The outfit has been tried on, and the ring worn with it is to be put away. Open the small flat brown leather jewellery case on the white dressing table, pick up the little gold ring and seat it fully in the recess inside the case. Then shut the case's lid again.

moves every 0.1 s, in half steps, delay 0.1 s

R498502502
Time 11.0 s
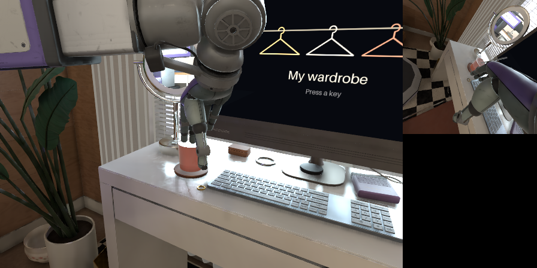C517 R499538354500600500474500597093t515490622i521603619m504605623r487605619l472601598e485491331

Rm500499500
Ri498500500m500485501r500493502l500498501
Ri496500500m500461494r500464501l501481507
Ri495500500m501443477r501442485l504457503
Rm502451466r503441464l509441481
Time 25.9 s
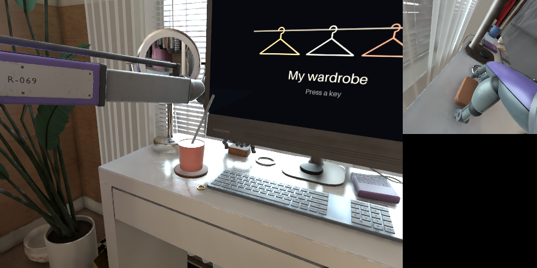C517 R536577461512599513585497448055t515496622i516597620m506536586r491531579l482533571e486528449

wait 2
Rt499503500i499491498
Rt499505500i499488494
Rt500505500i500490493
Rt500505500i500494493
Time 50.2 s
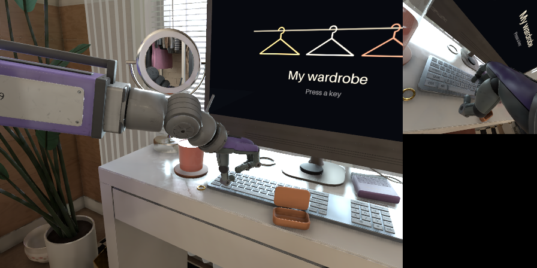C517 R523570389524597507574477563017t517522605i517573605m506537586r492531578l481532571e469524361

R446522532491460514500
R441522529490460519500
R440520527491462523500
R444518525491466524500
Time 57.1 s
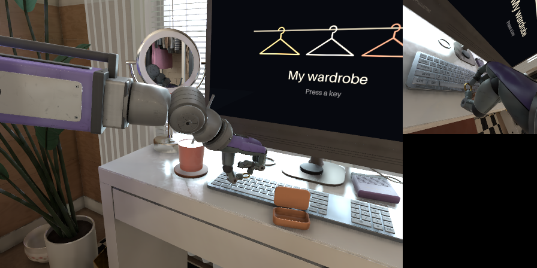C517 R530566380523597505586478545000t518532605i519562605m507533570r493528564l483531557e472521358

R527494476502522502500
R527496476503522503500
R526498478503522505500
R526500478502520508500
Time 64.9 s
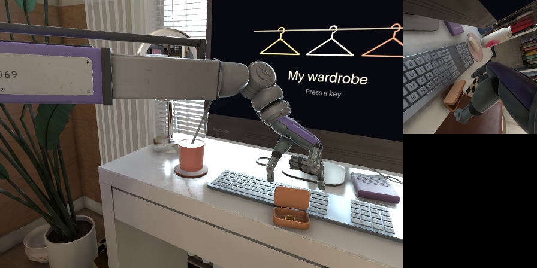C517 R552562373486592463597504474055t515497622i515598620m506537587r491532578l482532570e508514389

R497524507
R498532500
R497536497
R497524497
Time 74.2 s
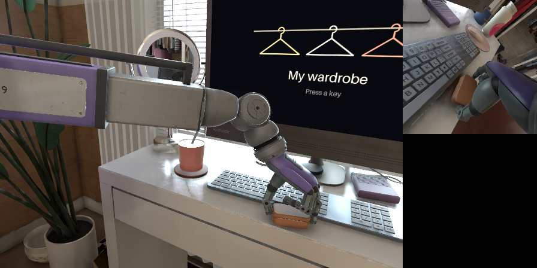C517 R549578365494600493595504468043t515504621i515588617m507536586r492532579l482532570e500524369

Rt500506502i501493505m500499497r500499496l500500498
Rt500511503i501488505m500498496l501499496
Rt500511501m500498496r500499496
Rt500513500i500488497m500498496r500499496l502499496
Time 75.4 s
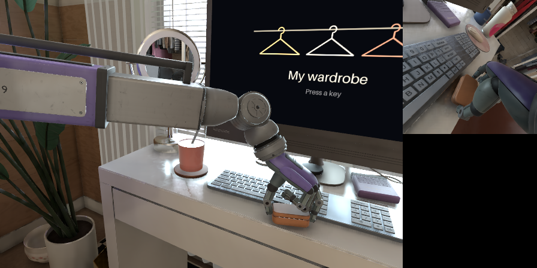C517 R548576366493600493595504468039t515505622i515587618m507532573r492528567l483531558e499522370

R424474537499498513500
R404476548499498516500m500500498r500500497
R397478553500498518500
R395480554500498520500
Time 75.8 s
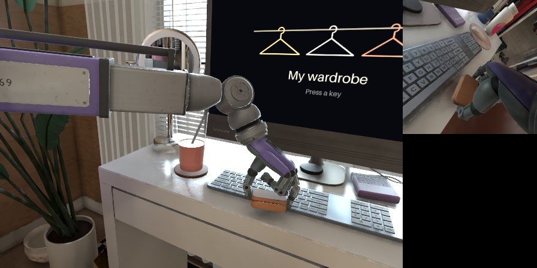C517 R533571373485599492594512469040t515505622i515587618m507532570r492528565l483531556e488516376

R395482554498498521500
R397486551498498521500
R398488549498498521500
R405492545498496519500
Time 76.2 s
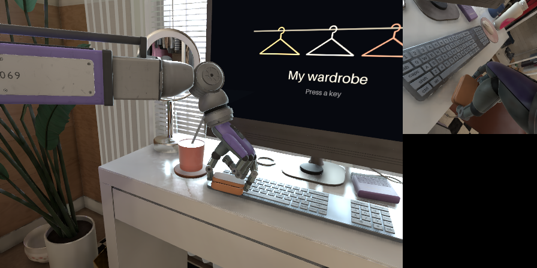C517 R513567383473596491593523470040t515505622i515587618m507532570r492528564l483531556e475512384

R411496544498496519500
R413498543498496519500
R413500543498494519500
R414502545498492519500
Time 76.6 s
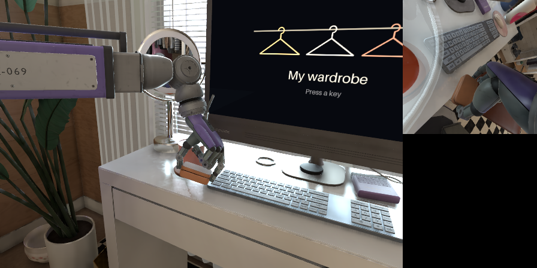C517 R496566391463592489590533472040t515505622i515587618m507532570r492528564l483531556e464510391

R414506547498490521500
R415510551498488521500
R415512553497486523500
R422512554498484521500
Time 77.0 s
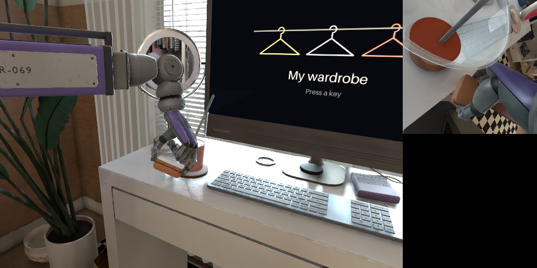C517 R479567400453587484587544478040t515505622i515587618m507532570r492528564l483531556e455511398

R430514554500482518500
R440514554503480516500
R450512552505478513500
R460510552508474510500
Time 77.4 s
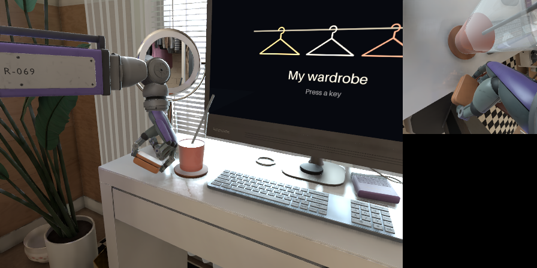C517 R465569410446581478584553489040t515505622i515587618m507532570r492528564l483531556e449512406

R468510550510472508500
R475510553513470503500
R482508549515470501500
R487506546516470501500
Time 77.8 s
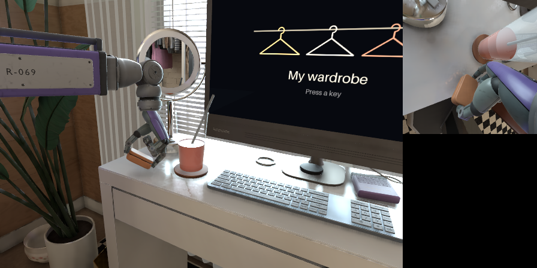C517 R459570420447580472582556508040t515505622i515587618m507532570r492528564l483531556e445513411

R494506540516472499500
R500506537516472497500
R503504532515474495500
R506504527513476493500
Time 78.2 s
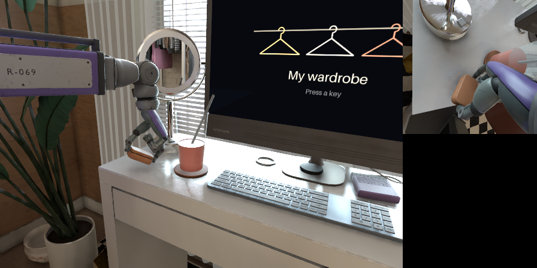C517 R459571427454584471579554530040t515505622i515587618m507532570r492528564l483531556e443513413

R507504525513476493500
R511504524510476492500
R515502523512476491500
R519502522510476490500
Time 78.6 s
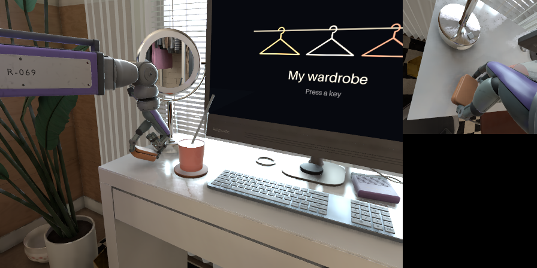C517 R461571433463588470575547546040t515505622i515587618m507532570r492528564l483531556e443514414

R524502524510476490500
R528502525510476488500
R530502524509476486500
R529502522507480486500
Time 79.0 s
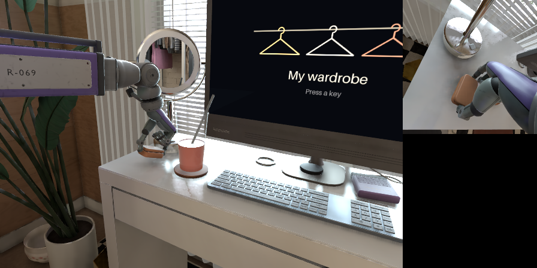C517 R467572437475592471569538561040t515505622i515587618m507532570r492528564l483531556e445514415

R525502519504484489500
R517502511503490493500
hold
R500502500
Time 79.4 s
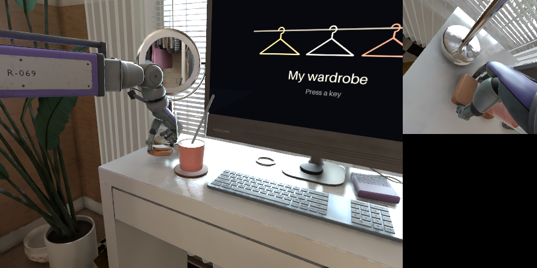C517 R471572440483594471565532569040t515505622i515587618m507532570r492528564l483531556e446515416

hold
hold
R517500513501492494500
R536500525501486487500
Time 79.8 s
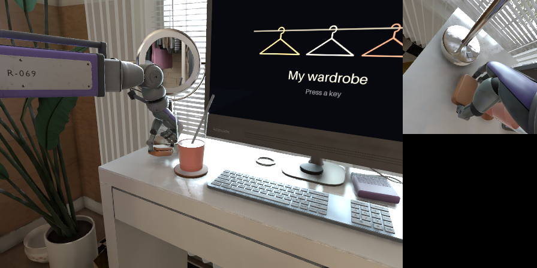C517 R472572441485595471565531570040t515505622i515587618m507532570r492528564l483531556e447515416

R553500538502480481500
R563500544502478479500
R566500547500480480500
R567500547500484480500
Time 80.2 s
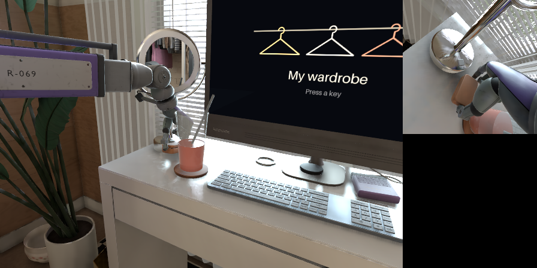C517 R484572449501596471558524578040t515505622i515587618m507532570r492528564l483531556e453516422

R568500549502486479500
R570500548502488479500
R570500548502492479500
R567500545504496481500
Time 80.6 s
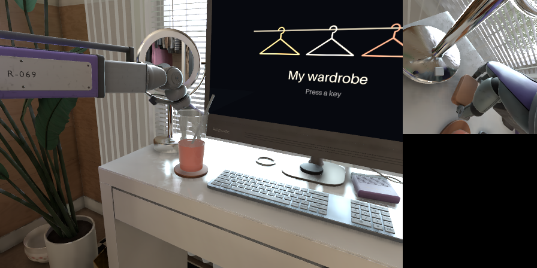C517 R498571459515595472554516583040t515505622i515587618m507532570r492528564l483531556e461518430

R569500542506502480500
R570502538506506480500
R566502531506512482500
R562500523508516482500
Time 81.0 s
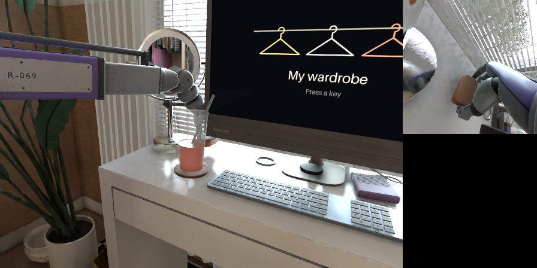C517 R512571466526593474558507581040t515505622i515587618m507532570r492528564l483531556e468520437

R559500516511522483500
R555500510511524485500
R548500504511526485500
R543500501512526487500
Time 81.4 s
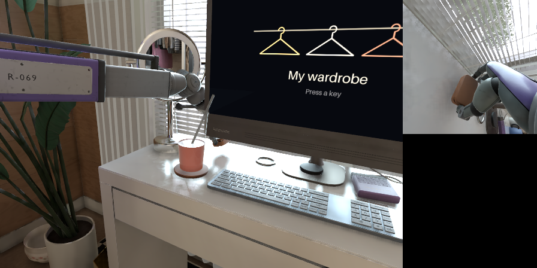C517 R524571469531592476570496571040t515505622i515587618m507532570r492528564l483531556e473523441

R538500496512528487500
R536500494510528490500
R529502492510528490500
R527502490510528492500
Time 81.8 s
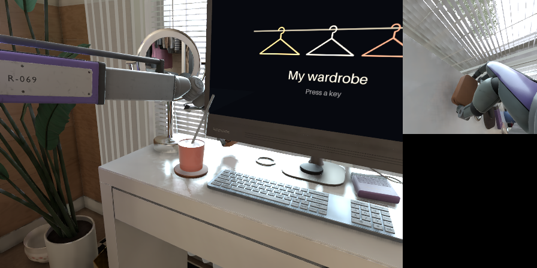C517 R531571468532592477581486557040t515505622i515587618m507532570r492528564l483531556e476526444

R524502487511528494500
R522500487511528494500
R520500487509528496500
R520500487509528496500
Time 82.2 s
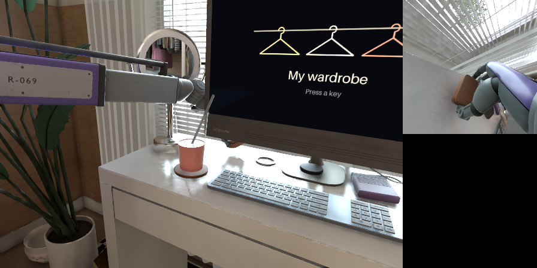C517 R535571466531592477590479539040t515505622i515587618m507532570r492528564l483531556e478527446

R520500487510528498500
R517502486508528500500
R515502486508528500500
R514502489508528500500
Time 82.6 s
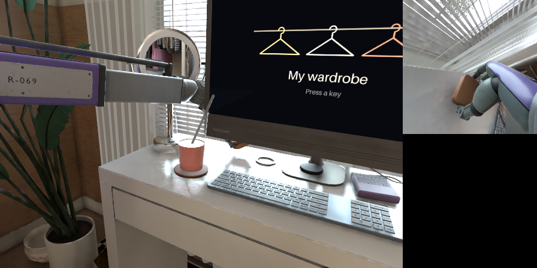C517 R539571463527594478595477520040t515505622i515587618m507532570r492528564l483531556e481528448

R514500489509528502500
R512502489509530504500
R510502488510530506500
R506504490510530506500
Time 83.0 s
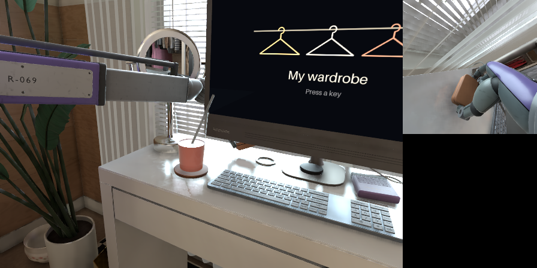C517 R541572461520596479598479499040t515505622i515587618m507532570r492528564l483531556e486527451

R502504491510530508500
R501504494508530508500
R497504495508528508500
R495504497508526508500
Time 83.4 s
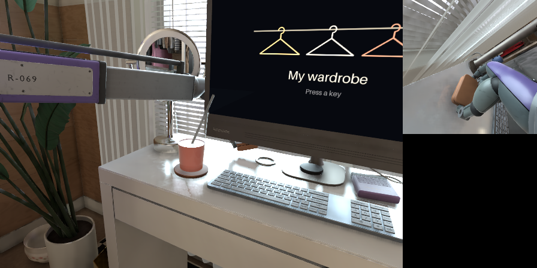C517 R542573460511598482597485479040t515505622i515587618m507532570r492528564l483531556e490526454

R493504497508526508500
R491504498508524508500
R489504498508524508500
R487504499508524508500
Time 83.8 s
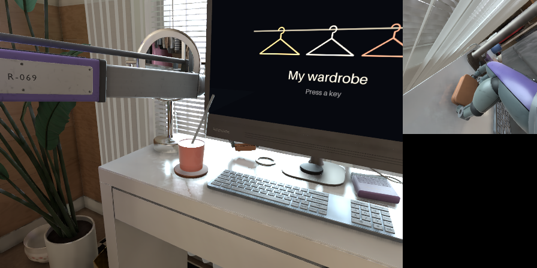C517 R540574460503599487592492462040t515505622i515587618m507532570r492528564l483531556e493524456

R485506499508524508500
R484506499508526510500
R482506500508526510500
R482508500508522508500
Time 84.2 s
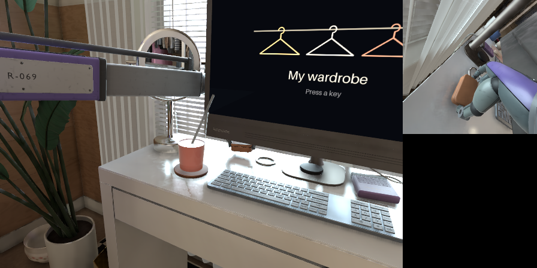C517 R537575460495600492584500447040t515505622i515587618m507532570r492528564l483531556e495523458

R485516499505514505500
R494524499
R498520500500502502500
hold
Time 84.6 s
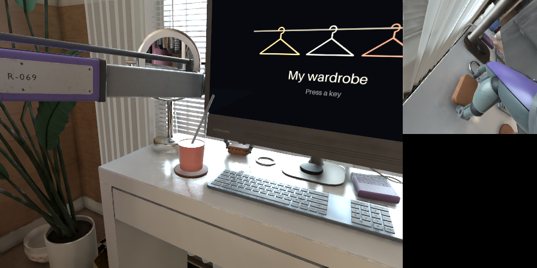C517 R535578460492600495581503441039t514505622i515587618m507532570r492528564l483531556e496525459

hold
Rt501509500i501491500
Rt500503500i500497500r500500499
Rt500500501i500500501r500500501
Rt501499500i500501501r499500500
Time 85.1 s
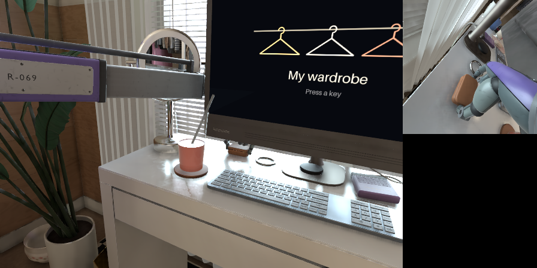C517 R535578460492600495581504441041t514504622i515588618m507532570r492528565l483531556e496525459

R498500498i500501503r500500499
Rt500499500i500500503r500500499
Rt499497500i500501502
Rt499494500i500507500m500501505r500500503l500499503
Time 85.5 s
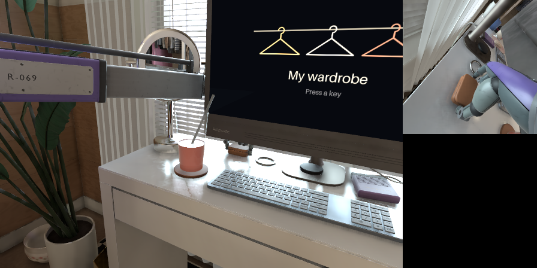C517 R535578460492600495581504441044t514502622i515590621m507532570r492528565l483531556e496525459

Rt500495500m500502509l499500505
Rm500502509r499502508l499501510
Rt501500500m500503509r499502507l499501507
Rm500502507r499501505l500501503
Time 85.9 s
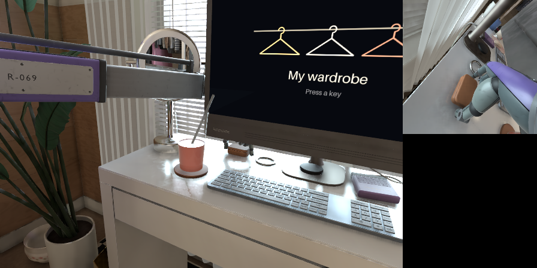C517 R535578460492600495581504441053t515497622i515597621m507535580r492530573l482531565e496525459

Rm500502506r500501503l500501502
Rr500501503l500501502
R500498500r500501503l500501505
R500488500
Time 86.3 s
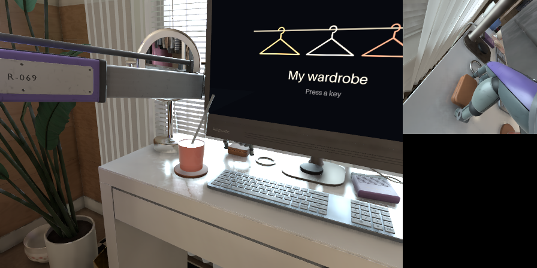C517 R535578460492600495581504441053t515498622i515597621m507536586r491531577l482532568e496525459

R498480498
R498484498m500500501
hold
hold
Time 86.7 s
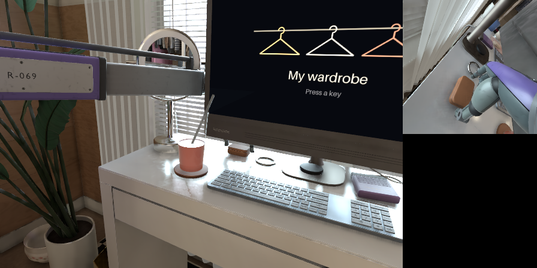C517 R535575460492600495581504441053t515498622i515597621m507536587r491531578l482532570e496523459

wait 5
R498486492498498498500
R497474488497494497500
R498474480495488495500
R497486476490484494500
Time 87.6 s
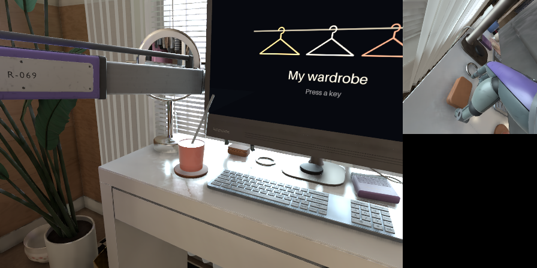C517 R535572458493600494582502443053t515498622i515597621m507536587r491531578l482532570e494520457

R499496476489482494500
R499500478489482494500
R502500479489482494500
R502500481488480492500
